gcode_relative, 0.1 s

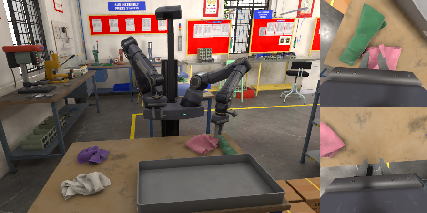R 397 -142 207, -1 0 -100, 1 -100 0, 35. L 472 220 101, 7 -9 -99, 51 -85 11, 26. Base. Camera 1583 -213 665, -95 7 -32, 8 100 -3

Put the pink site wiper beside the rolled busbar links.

T2 G91 G1 X5.2 Y-7.5 Z-8.5 A0.1 B0.5 C1.2 S25.6
